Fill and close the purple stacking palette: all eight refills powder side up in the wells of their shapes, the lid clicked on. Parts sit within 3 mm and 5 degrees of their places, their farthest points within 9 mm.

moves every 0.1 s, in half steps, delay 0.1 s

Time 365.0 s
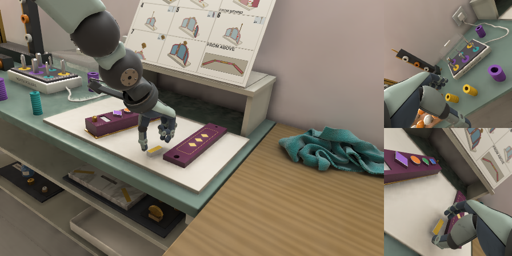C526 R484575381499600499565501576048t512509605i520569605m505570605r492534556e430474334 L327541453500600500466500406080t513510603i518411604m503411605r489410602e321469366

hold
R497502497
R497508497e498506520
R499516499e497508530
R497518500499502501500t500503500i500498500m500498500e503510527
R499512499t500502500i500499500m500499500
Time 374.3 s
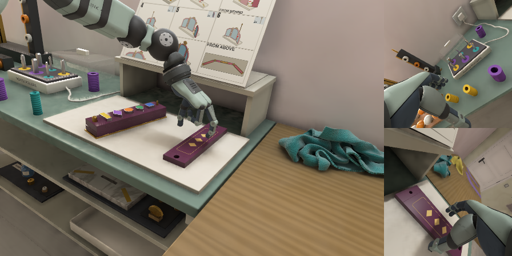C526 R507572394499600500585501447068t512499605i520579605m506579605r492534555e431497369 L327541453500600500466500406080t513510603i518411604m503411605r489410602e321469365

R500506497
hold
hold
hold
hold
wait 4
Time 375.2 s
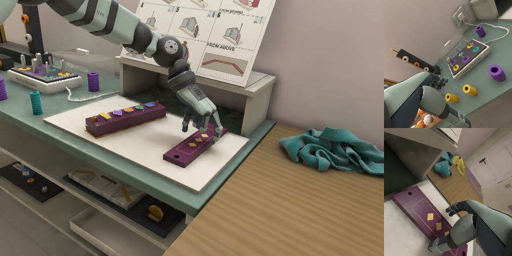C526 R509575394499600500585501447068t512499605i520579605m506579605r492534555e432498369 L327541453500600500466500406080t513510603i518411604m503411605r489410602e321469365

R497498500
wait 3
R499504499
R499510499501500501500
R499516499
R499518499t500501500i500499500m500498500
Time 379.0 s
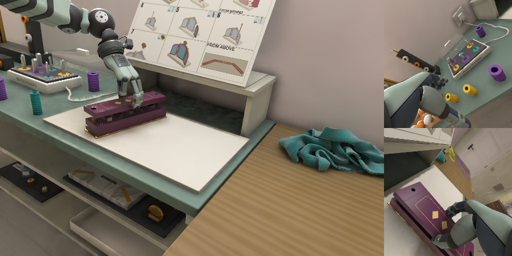C526 R463566417500600500572500430050t513508605i520570605m506570605r492536546e404498378 L327541453500600500466500406080t513510603i518411604m503411605r489410602e321469365

hold
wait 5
R501498496
hold
R500500497
hold
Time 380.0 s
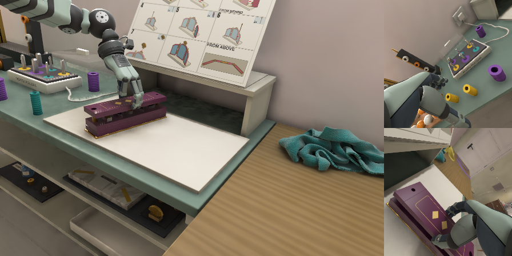C526 R463566417500600500571500429050t513508605i520570605m506570605r492536546e404498378 L327541453500600500466500406080t513510603i518411604m503411605r489410602e321469365

Rt505540488r500501500
R500500500501500501500
hold
R500500497501500501500
R500502497
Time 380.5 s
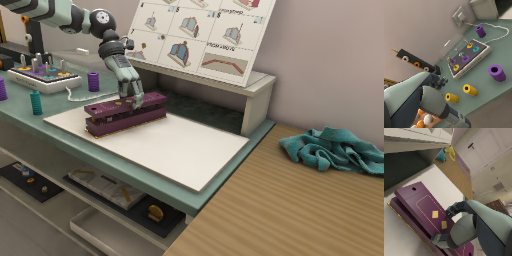C526 R463566417499600500571501429050t514508605i520570605m506570605r492537546e405498378 L327541453500600500466500406080t513510603i518411604m503411605r489410602e321469365

R500504497501500501500
R499508499
R499510499t502541488
R499510499
R500510497
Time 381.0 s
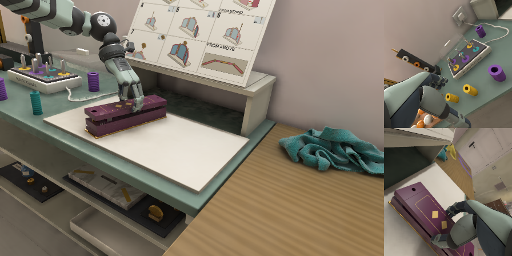C526 R463569417498600501571502429050t514508605i520570605m506570605r492537546e406498378 L327541453500600500466500406080t513510603i518411604m503411605r489410602e321469365

R500510497
R499512499
R499510499
R499512499
R499516499
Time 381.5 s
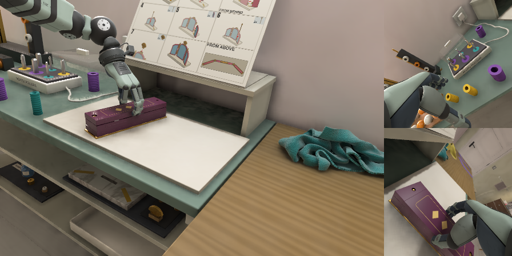C526 R463571417499600501571502429050t513508605i520570605m506570605r492537546e407499379 L327541453500600500466500406080t513510603i518411604m503411605r489410602e321469365

R499520499
R499522499
R499524499500500503500
R500526500
R503502500500500500500
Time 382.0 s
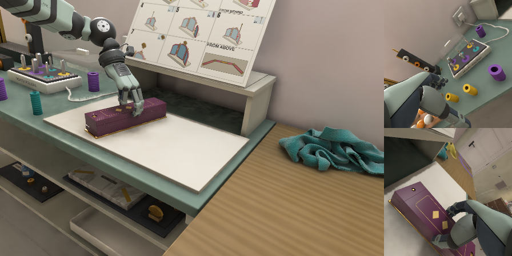C526 R463571417500600502570502429050t513508605i520570605m506570605r492537546e407499379 L326541453500600500466500406080t513510603i518411604m503411605r489410602e321469366

R500500500499500501500
hold
hold
hold
hold
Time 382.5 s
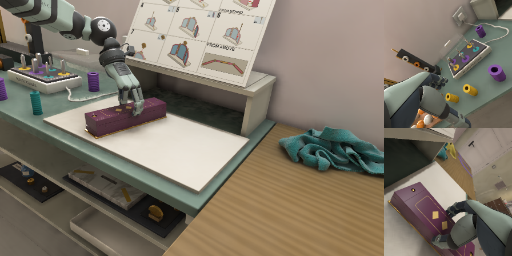C526 R463571417499600502570502429050t512507605i520569605m506570605r492537546e407499379 L327541453500600500466500406080t513510603i518411604m503411605r489410602e321469365

R499502499499498501500t503533493i499483498m499483496
Rt501513499i499494500m500493499
Rt499500500i499500500m500500501
R499502499501500501500t500499500i500501500m500501500
hold
Rt500500499i500501500m500500499
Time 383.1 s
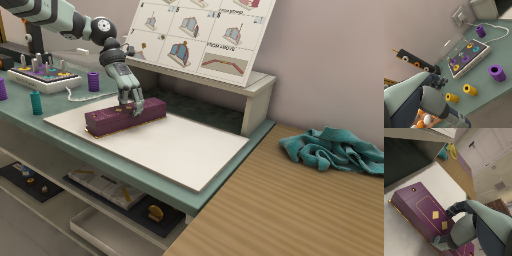C526 R463571417499600501571502429054t512505605i520571605m506571606r492537546e407499379 L327541453500600500466500406080t513510603i518411604m503411605r489410602e321469365

Rt500498500i500502500m500502500
R499498499t500494499i500506500m500506500r500499502
R499488499t500493500i500508500m500510500r500498505
R497476497t500499500i500504500m500505500r500498506
R495460490t500498500i500504500m500504500r500498505
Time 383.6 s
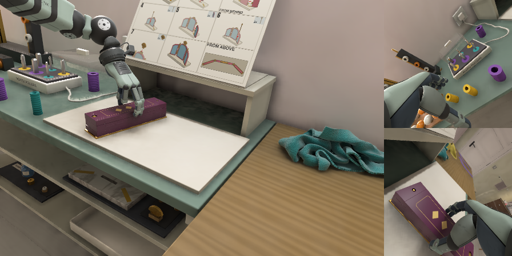C526 R463570417498600501571502429067t512499604i520579605m506579605r492535550e407498378 L327541453500600500466500406080t513510603i518411604m503411605r489410602e321469365

R492448485t500496500i500506500m499505500r500499504
R487438478t500492500i500507500m499509500
R483436471m500506500r500500502
R481438467i500502500m500502500
R483444468i500499500m500499500
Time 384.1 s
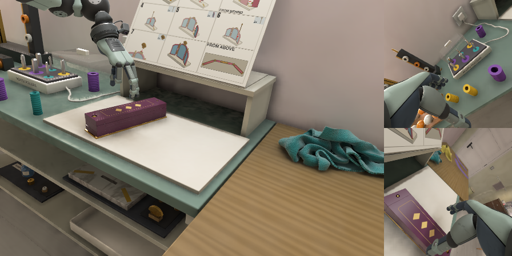C526 R460555412498600502571502429081t512492604i520587605m505588605r492534555e401491373 L327541453500600500466500406080t513510603i518411604m503411605r489410602e321469365

R487458475
R491474484m500499500
R495486490
hold
Ri500504499
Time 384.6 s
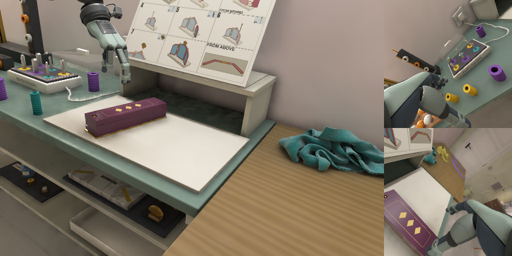C526 R457546407498600502571502429080t512492604i520582606m505586605r492534555e397485368 L327541453500600500466500406080t513510603i518411604m503411605r489410602e321469365

hold
hold
hold
hold
hold
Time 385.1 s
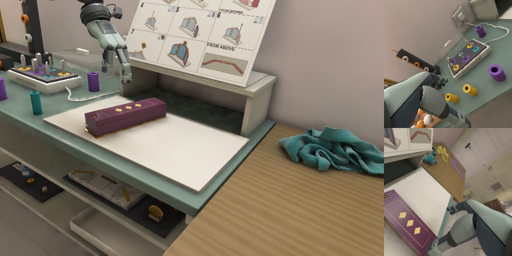C526 R457546407498600502571502429081t512492604i520586605m505586605r492534555e397485368 L327541453500600500466500406080t513510603i518411604m503411605r489410602e321469365

hold
hold
hold
hold
hold
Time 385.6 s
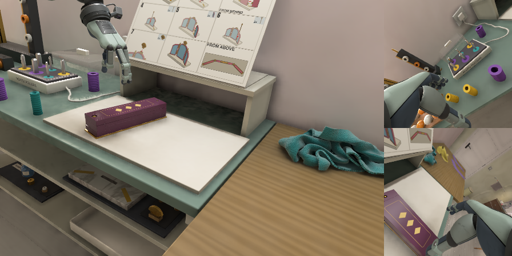C526 R457546407498600502571502429081t512492604i520586605m505586605r492534555e397485368 L327541453500600500466500406080t513510603i518411604m503411605r489410602e321469365

done
